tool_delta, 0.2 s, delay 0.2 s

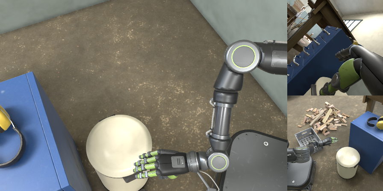R 19 867 226, -63 77 -4, -77 -64 -6, 83, tips 16 -2 113, 25 98 110, 7 102 115, -11 102 110, -30 97 91. Camera 1341, 0 86 51, 100 0 0

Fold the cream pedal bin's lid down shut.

R500503497500500500499t500500500i500502499m500500500r500500500l500500500
